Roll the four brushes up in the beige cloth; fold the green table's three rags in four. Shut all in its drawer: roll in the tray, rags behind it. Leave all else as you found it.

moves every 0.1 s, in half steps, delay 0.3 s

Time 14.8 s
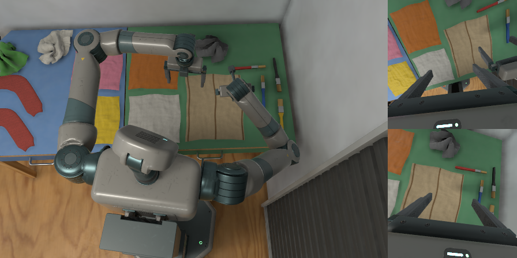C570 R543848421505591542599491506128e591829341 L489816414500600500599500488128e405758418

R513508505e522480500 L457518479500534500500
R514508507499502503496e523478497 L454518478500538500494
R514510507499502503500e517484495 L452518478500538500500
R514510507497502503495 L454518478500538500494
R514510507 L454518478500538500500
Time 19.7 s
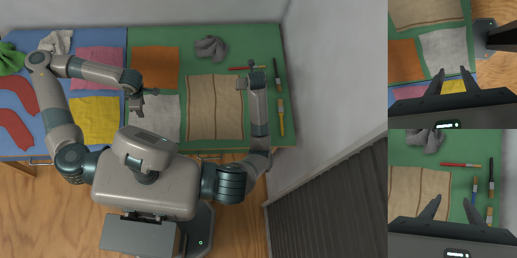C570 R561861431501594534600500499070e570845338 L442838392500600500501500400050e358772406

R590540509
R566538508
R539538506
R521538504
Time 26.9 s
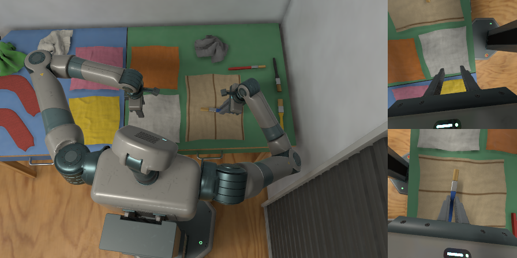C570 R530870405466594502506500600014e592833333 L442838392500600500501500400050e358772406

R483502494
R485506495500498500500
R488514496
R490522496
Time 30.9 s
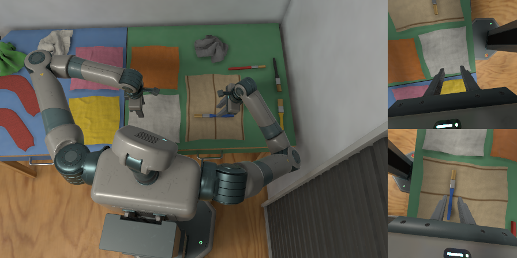C570 R528870405466594501502500600034e591832334 L442838392500600500501500400050e358772406

R528496517501516497500
R530496520501516497500
R532498521502518499500
R535498522502518499500
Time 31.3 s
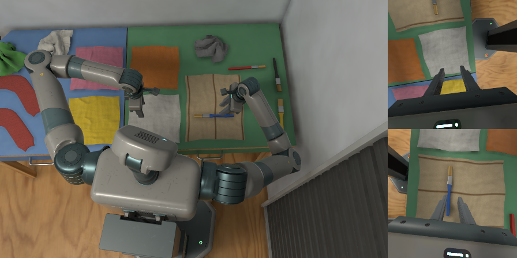C570 R533870408467594504511499599034e592832333 L442838392500600500501500400050e358772406

R537498522502520499500
R538496525501522497500
R539498527501524497500
R542498528501526497500
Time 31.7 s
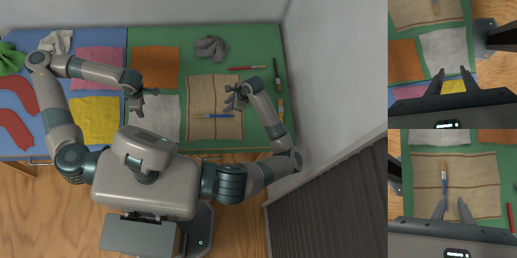C570 R538870411468594507519499598034e594831332 L442838392500600500501500400050e358772406

R545498531501526497500
R546496533501528497500
R549496534501528497500
R551498535503530497500
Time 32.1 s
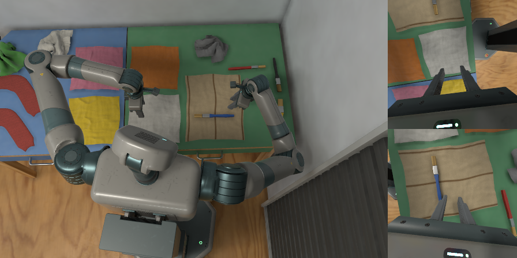C570 R546870417471595513535498594034e595830332 L442838392500600500501500400050e358772406

R554498536503532497500
R554498538503534497500
R555498540503534497500
R558498541503536497500
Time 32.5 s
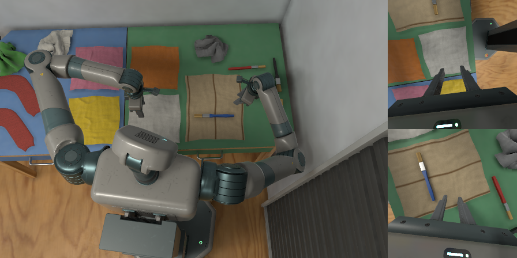C570 R554870423475595518550497587034e596829333 L442838392500600500501500400050e358772406

R559496543503536497500
R561496544503538497500e489500522
R564496545503540497500
R565498547502540495500
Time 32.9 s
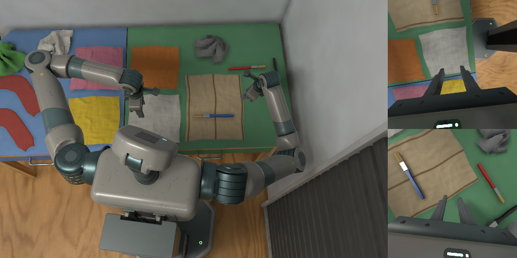C570 R563870429480595523564495576034e596828334 L442838392500600500501500400050e358772406

R570498549502542495500
R571498551502542495500
R573496552503544497500
R573496552503546497503
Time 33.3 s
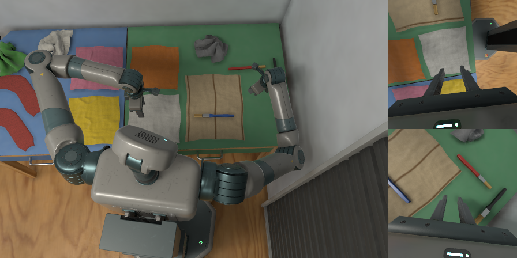C570 R573869437487595528580493560034e594828338 L442838392500600500501500400050e358772406

R574496554502546495500
R577496555504548494500
R578496559504548494500
R577498555504548494500
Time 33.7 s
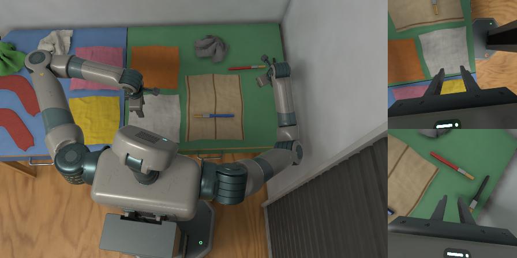C570 R587870447498595531593491535037e592826344 L442838392500600500501500400050e358772406

R555496538502534495500
R529496518
R509496505
hold
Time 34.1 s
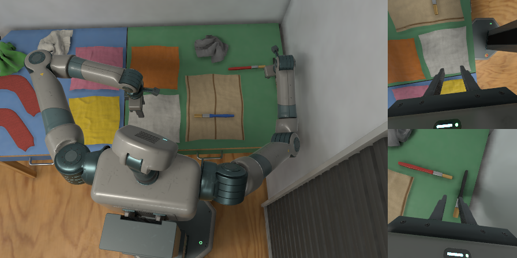C570 R599869456507595531599489511037e589823352 L442838392500600500501500400050e358772406

hold
hold
R506510509500500500497
R514524518500500500495
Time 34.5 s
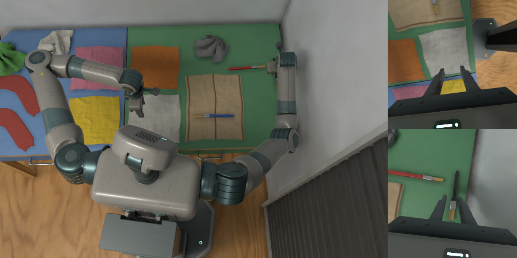C570 R601869457510594532599487507037e589822352 L442838392500600500501500400050e358772406

R516532524
R515532522
R509530518
R505530511
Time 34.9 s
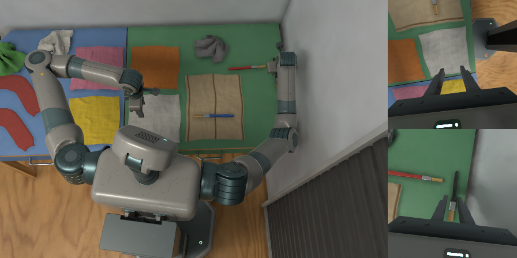C570 R603873460510595531599488507032e588822355 L442838392500600500501500400050e358772406

R502528506
R502524504
R501516502
hold
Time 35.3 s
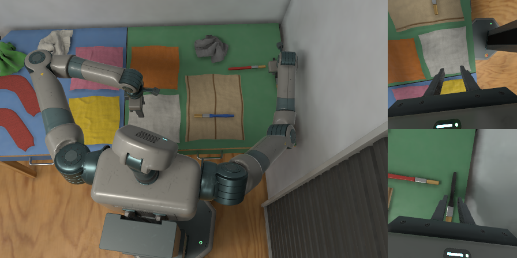C570 R604878462510594531599488507032e586822357 L442838392500600500501500400050e358772406

hold
hold
R497498497500500500495
hold
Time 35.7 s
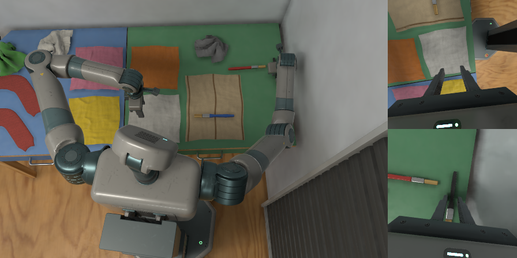C570 R604881463510594531599487507032e585822357 L442838392500600500501500400050e358772406

R498498496500500500495
hold
R499496498500500500495
hold
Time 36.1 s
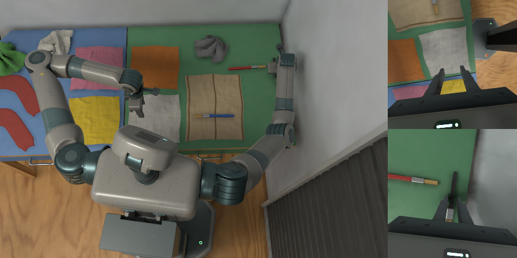C570 R604881463510594531599488507022e585822357 L442838392500600500501500400050e358772406

R499496498500500500495
hold
R499498498500500500496
hold
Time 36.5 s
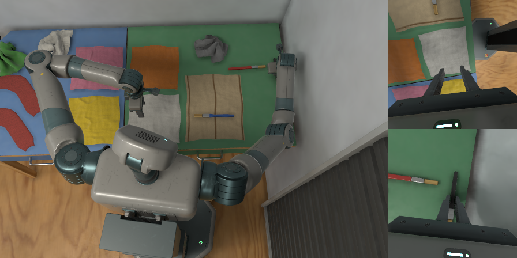C570 R604880463510594531599488507015e585822357 L442838392500600500501500400050e358772406

R499498498500500500496
R499498498500500500505
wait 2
R497482497
R494468496
R490456496
R486454493
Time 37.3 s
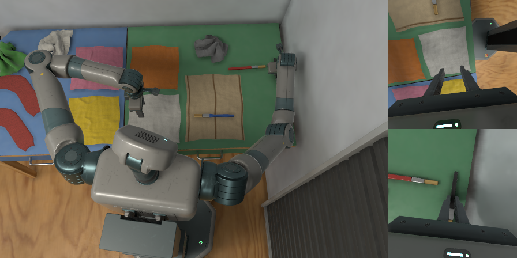C570 R604880463510595531599488507014e585822357 L442838392500600500501500400050e358772406

R483458490
R479462487
R471468482500498500500
R460470477500494500500
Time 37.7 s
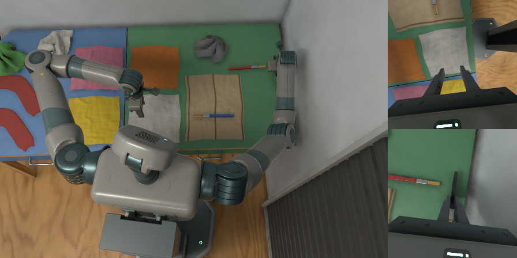C570 R602873462510594531599488507014e586821357 L442838392500600500501500400050e358772406

R448474467501486502500
R436476459501480502500
R425478449499474503500
R419482445499472503500
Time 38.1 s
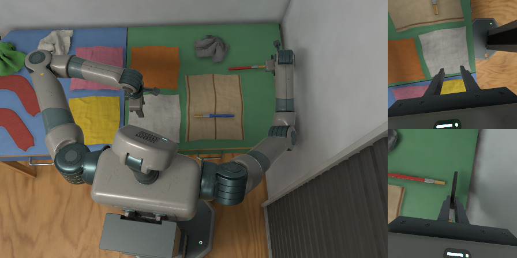C570 R597869459509594532599487510014e587823354 L442838392500600500501500400050e358772406

R421484444499470503500
R423490445499470503500
R428494445499468503500
R433498447499468503500
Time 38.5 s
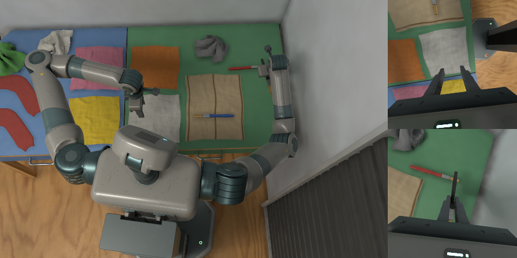C570 R584866451503594533596488524014e589827347 L442838392500600500501500400050e358772406

R436498448499466503500
R435498447498466501500
R432498446496464502500
R432500444496462502500
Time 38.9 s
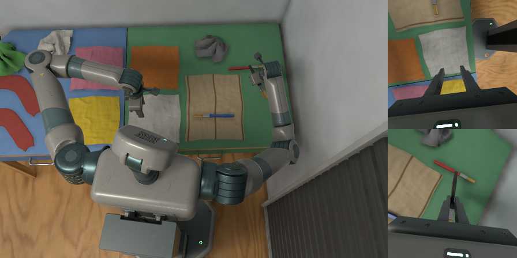C570 R573865442496594533590489541014e591829341 L442838392500600500501500400050e358772406

R433500443497460503500
R433500441499458503500
R434500438499458503500
R432500439498456501500 L499498498
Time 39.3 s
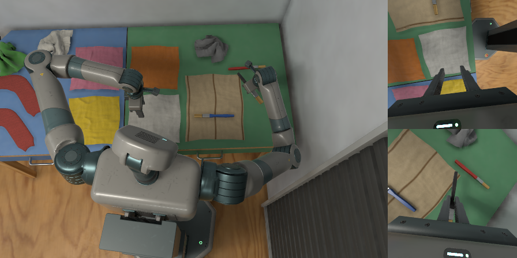C570 R562865433489595530580490560014e592830336 L442838392500600500501500400050e358772406

R435500440498456501500e499508487
R435500442496456502500
R436502444497456503500
R438502443496456502500
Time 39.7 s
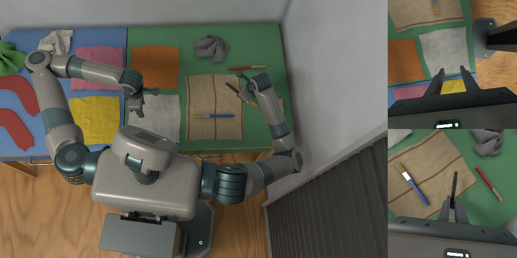C570 R550866422481595525560491580014e594831332 L442838392500600500501500400050e358772406

R441502444498458501500
R443502445498460501500
R445502449499462503500
R448502452499464503500
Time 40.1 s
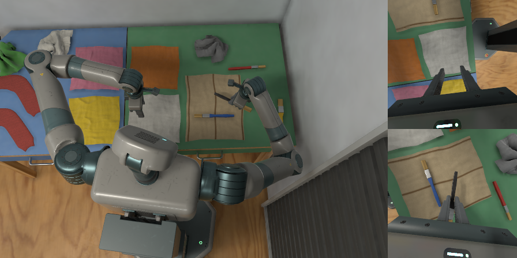C570 R540866413475595518538493592014e594832331 L442838392500600500501500400050e358772406

R451502455498466501500
R456502460498468501500
R459504463498470501500
R463504468498474501500
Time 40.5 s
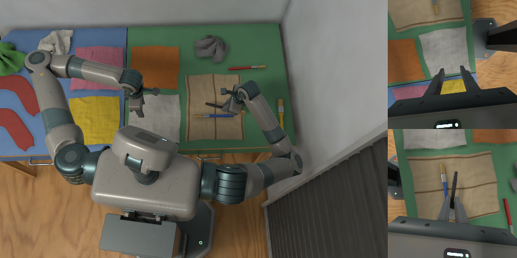C570 R531867405471595511519494598014e594832330 L442838392500600500501500400050e358772406

R469504472498478501500
R473504476500482500500
R478504483500488500500
R482506488500492500500
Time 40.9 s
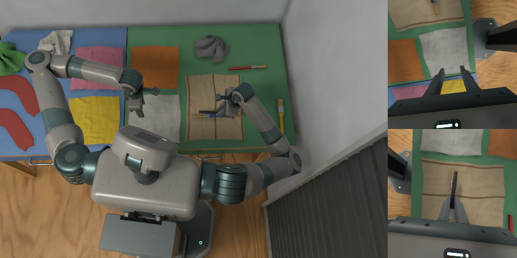C570 R526868401470595507505495600014e593833331 L442838392500600500501500400050e358772406

R488508492
R491510495
R492516497
R493520499
